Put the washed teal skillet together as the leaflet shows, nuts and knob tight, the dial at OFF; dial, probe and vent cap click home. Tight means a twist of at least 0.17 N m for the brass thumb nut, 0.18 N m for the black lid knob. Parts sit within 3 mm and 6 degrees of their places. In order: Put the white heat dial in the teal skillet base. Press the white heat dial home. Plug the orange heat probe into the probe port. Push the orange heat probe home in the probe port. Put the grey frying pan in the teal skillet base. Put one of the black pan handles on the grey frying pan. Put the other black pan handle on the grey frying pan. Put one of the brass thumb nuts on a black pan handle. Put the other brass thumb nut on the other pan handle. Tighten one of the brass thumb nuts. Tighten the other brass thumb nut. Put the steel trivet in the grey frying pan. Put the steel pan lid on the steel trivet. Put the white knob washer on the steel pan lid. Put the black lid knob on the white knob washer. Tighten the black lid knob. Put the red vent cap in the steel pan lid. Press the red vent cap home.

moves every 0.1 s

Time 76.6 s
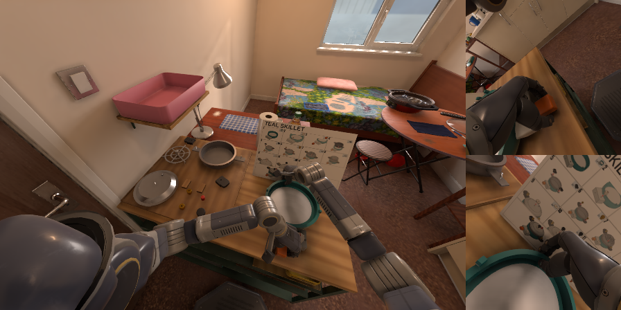C544 R563656362500600500508500600001t514544622i526559627m505561627r490543556l478542551e589615262 L543664292490599503405489528041t515482625i523425626m506429626r490460566l479461560e450629292

Rt502535477m500482491 Lt500495499i500507499
Lt500495499i500507499m500499499
Lt500495500i500504500
Lt500495499i500504499m500504499
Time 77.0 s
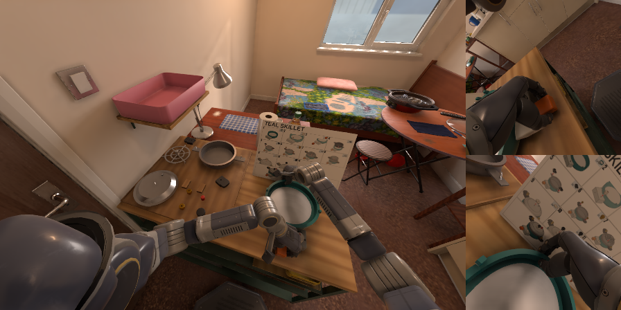C544 R563656362500600500508500600001t514544622i527560627m508561627r490543556l478542551e589615262 L543664292490599503405489529034t515478624i524430626m506428625r490460566l479461560e450629292

Lt501481495i499510497m500511497r500499498l500500498
Rt502535477i494482493 Lt503469489i498517494m499516494r500500497l500500497
L499499500500500499500t503465487i498519494m499517493
L499499500500500497500i498519494m499518493r500500497l501500497
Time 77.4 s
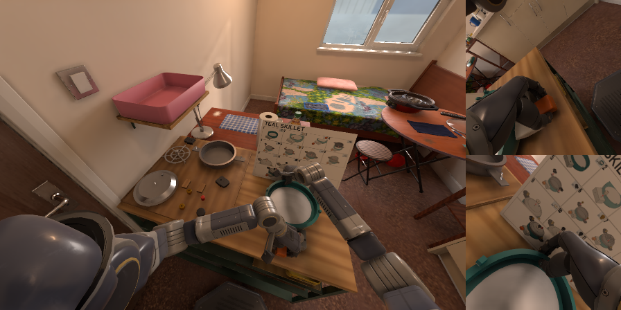C544 R563656362500600500508500600001t514544622i524560627m508561627r490543556l478542551e589615262 L543664292491600503405490529030t515476624i524431625m506431625r490460563l479461557e450629292

L499499500499500496500r500500497
Ri497480492 L498499500499500496500l501499498
L498499500499500496500r500500497l500500498
Ri496481493 L499499500499500496500
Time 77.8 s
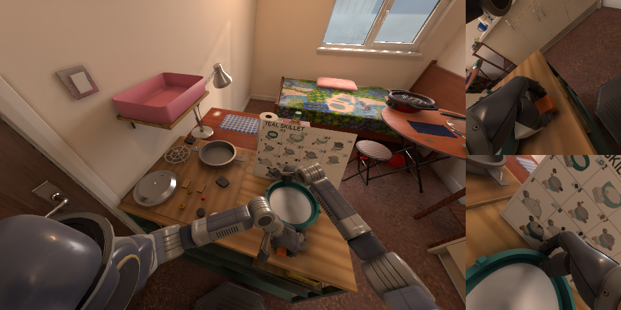C544 R563656362500600500508500600001t514544622i528560627m508561627r490543556l478542551e589615262 L543664292497600501404496529030t515476624i524431625m506431625r491460560l479461554e447631288

Rt502536477i494483494m497482492 L499499500499500496500r499500497l500500498
L498500500499500496500e495501496
hold
Rt503536476i496481493m500481491 Lt504466487r500499499l500499499
